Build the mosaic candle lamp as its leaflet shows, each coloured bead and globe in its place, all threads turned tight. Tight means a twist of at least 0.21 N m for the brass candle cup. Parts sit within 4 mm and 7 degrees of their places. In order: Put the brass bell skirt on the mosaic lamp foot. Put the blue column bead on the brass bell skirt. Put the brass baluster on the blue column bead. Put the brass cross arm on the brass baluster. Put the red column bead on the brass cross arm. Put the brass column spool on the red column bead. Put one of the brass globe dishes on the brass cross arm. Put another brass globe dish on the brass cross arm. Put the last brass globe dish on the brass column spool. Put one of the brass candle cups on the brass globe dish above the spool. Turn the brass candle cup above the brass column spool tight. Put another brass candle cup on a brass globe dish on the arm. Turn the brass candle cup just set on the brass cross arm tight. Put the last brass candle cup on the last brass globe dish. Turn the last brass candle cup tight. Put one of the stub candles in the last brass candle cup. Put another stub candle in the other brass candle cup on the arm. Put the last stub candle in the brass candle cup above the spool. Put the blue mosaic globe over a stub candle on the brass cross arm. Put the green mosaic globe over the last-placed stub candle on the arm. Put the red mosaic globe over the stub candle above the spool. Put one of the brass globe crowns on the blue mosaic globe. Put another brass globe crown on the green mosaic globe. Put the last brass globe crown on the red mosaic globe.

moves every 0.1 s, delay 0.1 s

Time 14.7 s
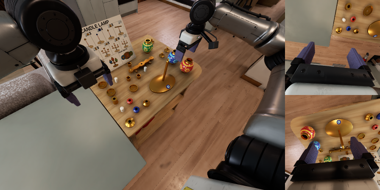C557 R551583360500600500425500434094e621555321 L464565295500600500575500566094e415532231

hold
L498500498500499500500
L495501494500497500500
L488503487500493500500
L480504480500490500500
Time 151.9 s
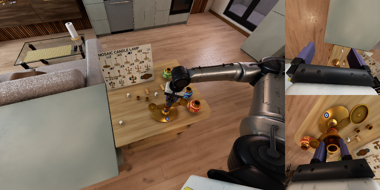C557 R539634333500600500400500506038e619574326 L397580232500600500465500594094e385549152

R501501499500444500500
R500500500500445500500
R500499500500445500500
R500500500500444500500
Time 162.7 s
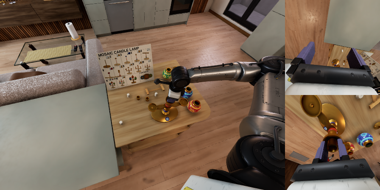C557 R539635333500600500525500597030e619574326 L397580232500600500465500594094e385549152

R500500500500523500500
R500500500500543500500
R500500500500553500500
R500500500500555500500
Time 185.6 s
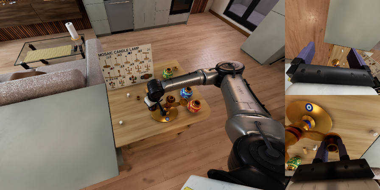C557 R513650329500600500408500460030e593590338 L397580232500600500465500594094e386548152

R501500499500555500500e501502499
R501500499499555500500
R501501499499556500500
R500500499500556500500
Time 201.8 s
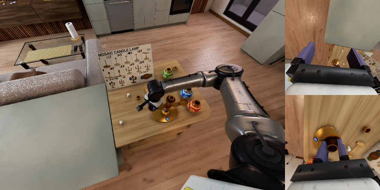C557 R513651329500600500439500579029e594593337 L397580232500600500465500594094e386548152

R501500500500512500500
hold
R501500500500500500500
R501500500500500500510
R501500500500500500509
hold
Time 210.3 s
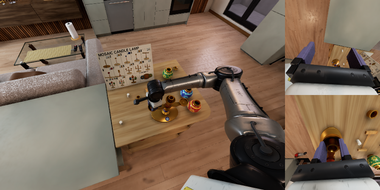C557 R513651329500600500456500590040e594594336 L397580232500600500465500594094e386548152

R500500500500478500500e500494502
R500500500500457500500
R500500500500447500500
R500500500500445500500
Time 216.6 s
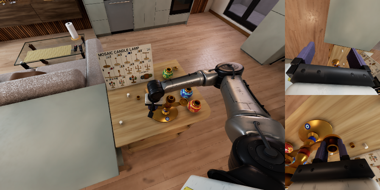C557 R513651329500600500403500524031e594591337 L397580232500600500465500594094e386548152

R501500500500521500500
hold
hold
R501500500500501500517
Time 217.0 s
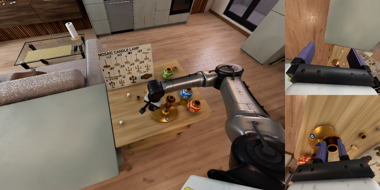C557 R513651329500600500413500549029e594592337 L397580232500600500465500594094e386548152

hold
hold
hold
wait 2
R499499500
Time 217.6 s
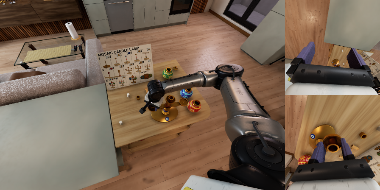C557 R514651329500600500413500549046e594592337 L397580232500600500465500594094e386548152

R500492500
R499483502
R494477509500496500500
R488477518500491500500
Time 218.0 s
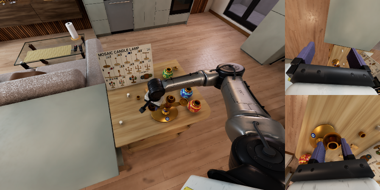C557 R513647329500600500413500549046e594590338 L397580232500600500465500594094e386548152

R482489527500486500500
R479503532500482500500
R478517531500481500500e477504506
R479526530500481500500
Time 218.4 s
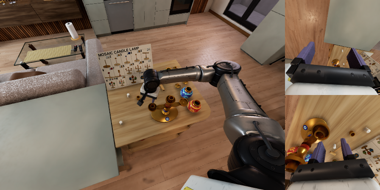C557 R507643339500600500405500532046e588590339 L397580232500600500465500594094e386548152

R481530529500481500500
R482532528500480500500
R482533527501480500500
R482533527501481501500
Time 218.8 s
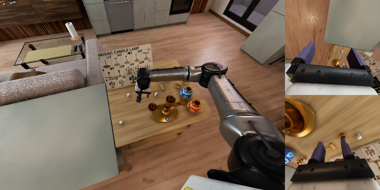C557 R498655352500600499400500504046e578594341 L397580232500600500465500594094e386548152

R483531526501482501500
R485527523501484500500
R489520516501488500500
R493513510500489500500
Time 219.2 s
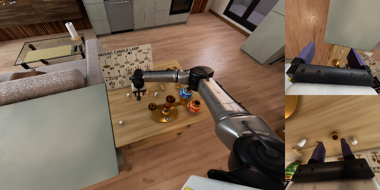C557 R490669363500600499403500476046e565600340 L397580232500600500465500594094e386548152

R497507505500476500500
R499502502501459500500e497495502
R500500500501451501500
R501500500500450500500
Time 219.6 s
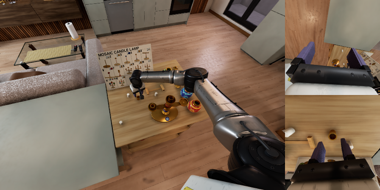C557 R489671365500600500417500444046e563600340 L397580232500600500465500594094e386548152

R501500500500450500500
R499500500500449500500
R500500500500449500500e498494502
R500500500500449500500
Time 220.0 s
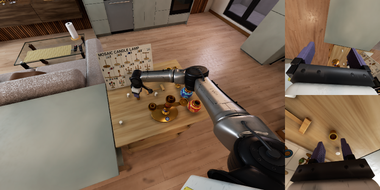C557 R489671365500600500487500401046e562598341 L397580232500600500465500594094e386548152

R500500500500450500500
R500500500500450500500
R500500500500449500500e500495501
R500500500500449500500
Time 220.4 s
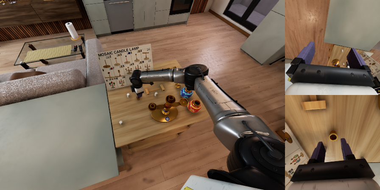C557 R489671365500600500558500418046e562596342 L397580232500600500465500594094e386548152

R500500500500450500500
R500500500500453501500
R500500500500470501500
hold
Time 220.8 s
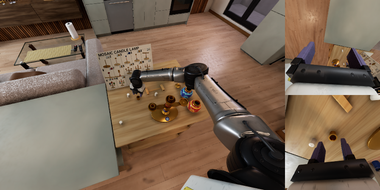C557 R489671365500600500595500469046e562596342 L397580232500600500465500594094e386548152

hold
hold
hold
R500507499
R500516499e494504499
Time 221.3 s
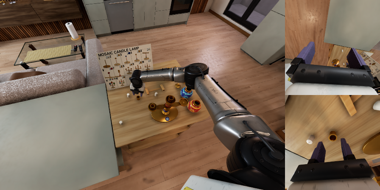C557 R489671365499600500598500478046e562596342 L397580232500600500465500594094e386548152

R500524498
R499527498
R500524498
R500517499
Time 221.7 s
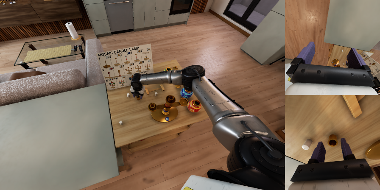C557 R489681364500600499598500478046e558601340 L397580232500600500465500594094e386548152

R500508501
R500502500
hold
R500500500500500500460
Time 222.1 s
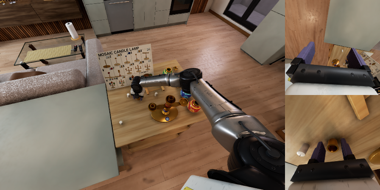C557 R489685364500600500598500478046e558602340 L397580232500600500465500594094e386548152

R500500500500500499460
R500500500500500500460
hold
R501500500500500500460
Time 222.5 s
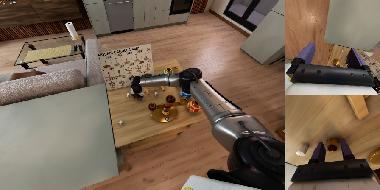C557 R489685364500600500598500478036e558602340 L397580232500600500465500594094e386548152

R500500500
hold
hold
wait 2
R500491500
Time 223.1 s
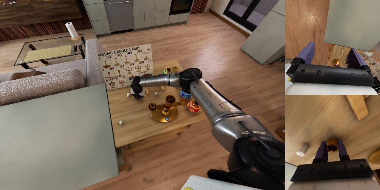C557 R489685364500600500598500478030e558602340 L397580232500600500465500594094e386548152

R501481500500499500500
R507469501500497500500
R517462501500494500500
R531463500500488500500
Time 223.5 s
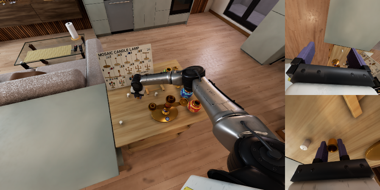C557 R491675364500600500598500481030e565596342 L397580232500600500465500594094e386548152

R542470499500483500500
R549474499500481500500
R550476499499481500500e548477495
R550476499499481499500
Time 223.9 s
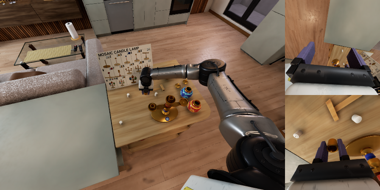C557 R509662364499600501600501505030e585586341 L397580231500600500465500594094e386548152

R549476500500481499500
R550476499500480500500
R550476499499480500500
R549476498499481500500
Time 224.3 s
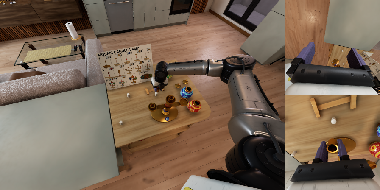C557 R527653364500600500595500530030e600580337 L397580232500600500465500594094e386548152

R546478495500481500500
R543482487500481500500
R539486480500481499500
R534490471500481499500
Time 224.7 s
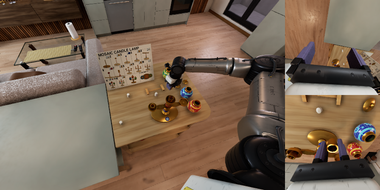C557 R550643360500600500581500559030e622572324 L397580232500600500465500594094e386548152

R530494463500481500500
R525498460499482500500
R520499462499485500500
R513500473500489500500
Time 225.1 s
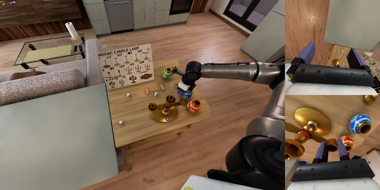C557 R561640347500600500564500577030e632569315 L397580231500600500465500594094e386548152

R508500483500494500500
R503500492499497500500
hold
hold
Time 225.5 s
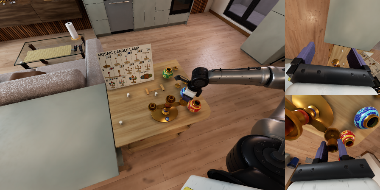C557 R565640338500600500555500584030e636566309 L397580232500600500465500594094e386548152

hold
hold
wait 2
R501507500
R501514500
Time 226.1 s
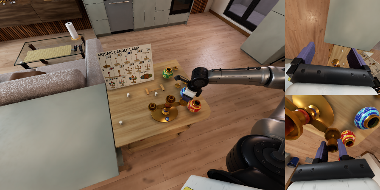C557 R565641338500600500555500584030e636566310 L397580232500600500465500594094e386548152

R501517499
R501515499
R501512500
R500508500
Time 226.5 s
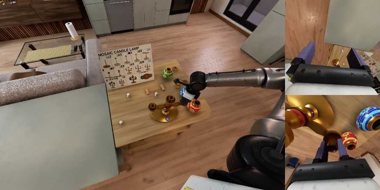C557 R565648338500600500555500584030e634567312 L397580232500600500465500594094e386548152

R500506500
R500505500
R500503500
hold
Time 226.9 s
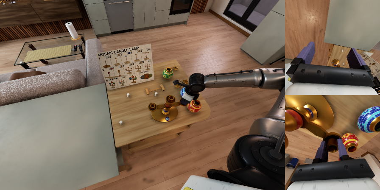C557 R565650338500600500555501584030e634568312 L397580232500600500465500594094e386548152

hold
R500501500500523500500
R500501500500545500500
R500501500500555500500e501503499 Le500500501
R500501500500556500500
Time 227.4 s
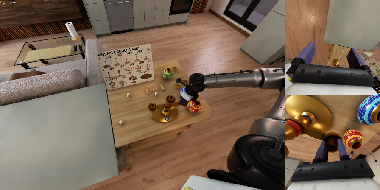C557 R565650338500600500578500562030e634568312 L397580232500600500465500594094e386548152

R501501500500556500500
R501501500500555500500
R501501500500555500500
R501501500500555500500
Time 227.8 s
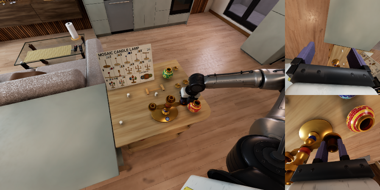C557 R565650338500600500597501476030e634568312 L397580232500600500465500594094e386548152

R501501500500556500500
R501501500500556500500
R501501500500555500500e501503499 Le500500501
R501501500500555500500
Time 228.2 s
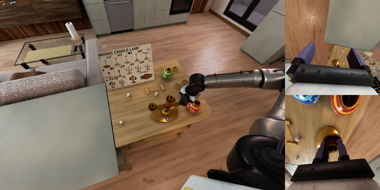C557 R565650338500600500549500413030e634568312 L397580232500600500465500594094e386548152

R501501500500556500500
R501501500500555500500
R501501500500555500500
R501501500500555500500
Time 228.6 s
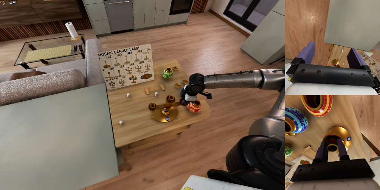C557 R565650338500600501480501402030e634569312 L397580232500600500465500594094e386548152

R501501500500555500500
R501501500500555500500
R501501499500556500500e501503499 Le500499500
R500501499500556500500
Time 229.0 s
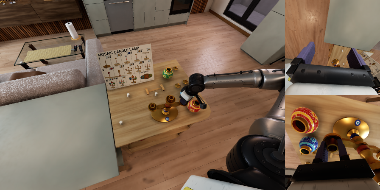C557 R565650338500600500410501456030e634569312 L397580232500600500465500594094e386548152

R500501500500555500500
R500501500500554501500
R500501500500555501500
R500501500500555500500
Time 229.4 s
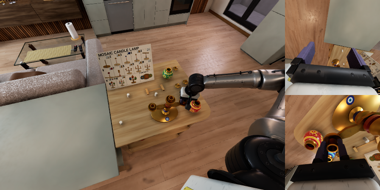C557 R565650338500600500407500536030e634569312 L397580232500600500465500594094e386548152

R500501500500555500500
R500501500500555500500
R500501500500555500500e500502498
R500501500500551500500
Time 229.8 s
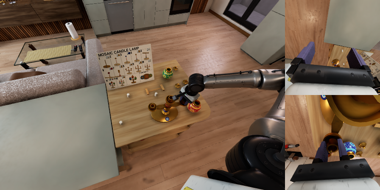C557 R565650338500600500462500592030e634569312 L397580232500600500465500594094e386548152

R500501500500533500500
hold
hold
hold
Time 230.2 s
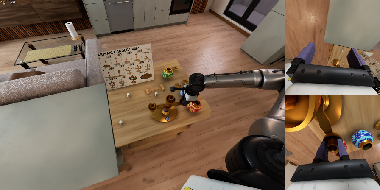C557 R567650336500600500500500600030e636569310 L399580229500600500464500593094e388548149

R500501500500500500510
R500501500500500500508
hold
hold
R500500500500487500500
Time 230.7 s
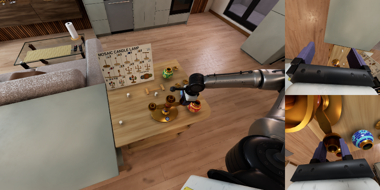C557 R567651336500600500500500600038e636569310 L399580229500600500464500593094e388548149

R500500500500466500500
R500499500500450501500
R500499500500445500500
R500500500500445500500
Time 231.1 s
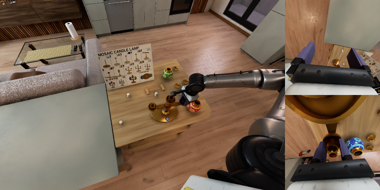C557 R567650336500600500450500586038e636569310 L399580229500600500464500593094e388548149

R499500500500444500500e500503499 Le500499500
R500500500500444500500
R500500500500444500500
R501501500500444500500
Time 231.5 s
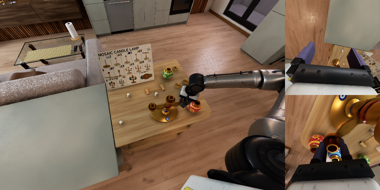C557 R565650338500600500402500522038e634569312 L397580232500600500465500594094e386548152

R500500500500444500500
R500500500500445500500
R500500500500445500500
R500500500500445500500
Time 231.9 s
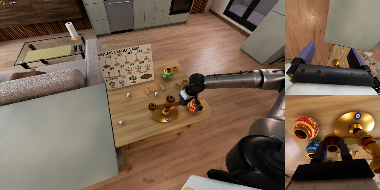C557 R565650338500600500412500452038e634569312 L397580232500600500465500594094e386548152

R500499500500444500500
R500500500500444500500
R500500500500444500500e501503499 Le500499500
R500500500500444500500
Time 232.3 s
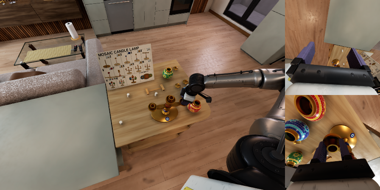C557 R565650338500600500486500401038e634569312 L397580232500600500465500594094e386548152

R499499500500445500500
R500501500500445500500
R500500500500444500500
R501500500500444500500
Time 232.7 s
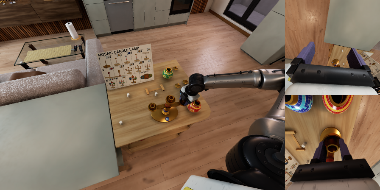C557 R565651338500600500563500423038e634569312 L397580232500600500465500594094e386548152

R500500500500445500500
R500500500500445500500
R500499500501444500500
R500500500500444500500
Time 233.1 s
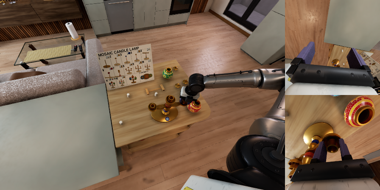C557 R565650338500600500600500494038e634568312 L397580232500600500465500594094e386548152

R500500500500445500500e501502499
R500500500500445500500
R500499500500444500500
R500500500500457500500
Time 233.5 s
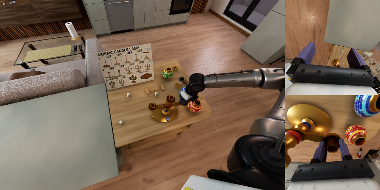C557 R567650336500600500572500569038e636568310 L399579229500600500464500593094e388548149

R500501500500479500500
R500500500
hold
R500500500500500500500
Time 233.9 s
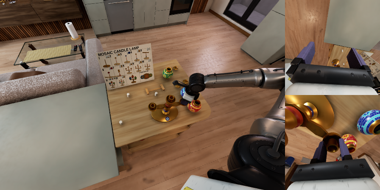C557 R567650336500600500549500587038e636568310 L399579229500600500464500593094e388548149

R500500500
hold
R500500500500500500462
hold
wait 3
